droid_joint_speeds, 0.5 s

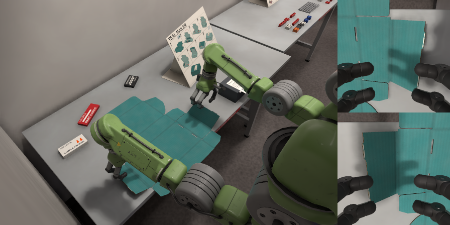R joints 6 -6 85 22 53 -127 -49, 542 -207 103, 0 14 -99, 0 99 14, 47, tips 18 -32 131, 18 32 131, -18 32 131, -18 -31 131. L joints 9 -4 83 23 54 -128 -52, 544 236 103, 0 -14 -99, 0 99 -14, 47, tips 18 32 131, 18 -32 130, -18 -32 131, -18 31 130. Torso joints 767. Base. Camera 103 462 893, 48 -48 -73, -73 -68 -2

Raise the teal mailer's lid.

[0.00, 0.00, 0.01, -0.01, 0.01, -0.02, 0.01, 0.62, 0.000, 0.000, 0.000, 0.000, 0.000, 0.000, 0.000, 0.000, 0.000, 0.000, 0.000, 0.000, 0.00, 0.00, 0.02, -0.01, 0.01, -0.02, 0.01, 0.62, 0.000, 0.000, 0.000, 0.000, 0.000, 0.000, 0.000, 0.000, 0.000, 0.000, 0.000, 0.000, 0.000, 0.000, 0.000, 0.000]
